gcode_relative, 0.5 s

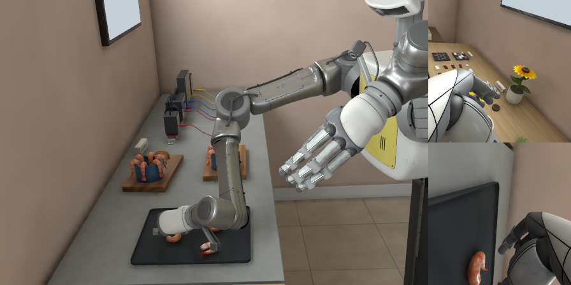R 687 -85 46, 2 -84 -55, 100 2 1, 37, tips 13 14 134, 16 88 135, 7 47 80, -11 43 72. L 461 415 446, 65 -39 -65, -49 -87 3, 104, tips 9 10 133, 25 -112 135, 6 -113 135, -11 -113 131. Camera 675 1113 756, -10 -93 -36, -99 13 -7

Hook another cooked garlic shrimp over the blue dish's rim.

T1 G91 G1 X-1.0 Y-2.0 Z0.0
T2 G91 G1 X0.1 Y-0.1 Z0.0
